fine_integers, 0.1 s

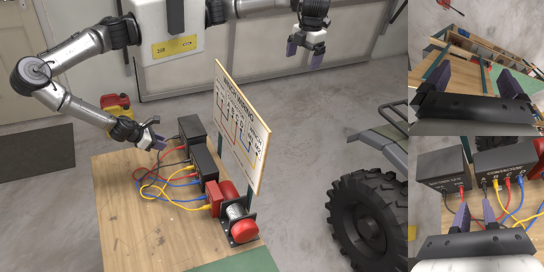R 364 -213 157, 15 76 -64, 98 -20 -1, 27. L 579 225 507, 3 -2 -100, 100 5 3, 94. Base. Camera 1232 -548 1026, -63 39 -67, 51 86 1
36440,-21297,15690,-18875,-15424,-8818,2704,57867,22480,50736,21445,22447,19,9400,0,0,0

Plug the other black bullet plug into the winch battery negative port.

38166,-22462,16527,-18893,-15420,-8818,2704,57821,22471,50735,21448,22451,16,9400,0,-8,-2
